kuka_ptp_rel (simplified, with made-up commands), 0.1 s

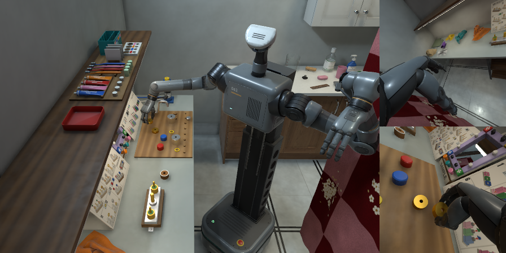R joints -39 39 43 91 86 -65 -58, 206 -662 75, 0 0 -100, 99 14 0, 37, tips 16 21 123, 26 75 125, 6 75 124, -13 42 57. L joints -24 67 89 135 107 -114 23, 265 441 545, 0 0 -100, -100 0 0, 96, tips 17 13 122, 29 -106 123, 6 -107 125, -18 -107 121. Torso joints 776. Base. Camera 1124 594 1158, -58 -56 -60, -69 72 0

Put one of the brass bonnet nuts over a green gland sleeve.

R: PTP_REL {A1 -0.67, A2 -0.55, A3 -1.22, A4 4.38, A5 -2.09, A6 0.72, A7 3.69}
R: GRIP(22.9)
